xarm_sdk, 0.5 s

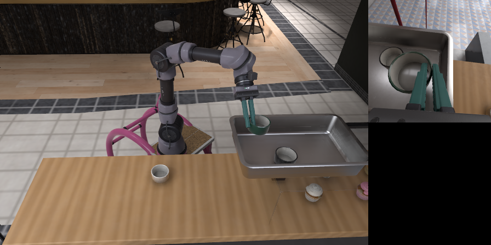R 734 -208 341, 59 -48 -65, -66 -75 -4, 9. Camera 1077 -945 973, -52 58 -63, 74 67 1
arm.set_servo_cartesian([734.0, -207.6, 340.7, -176.2, -49.4, -44.1])
arm.set_gripper_position(96)

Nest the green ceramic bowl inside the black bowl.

arm.set_servo_cartesian([790.9, -199.7, 333.7, -175.3, -48.3, -44.7])
arm.set_gripper_position(0)
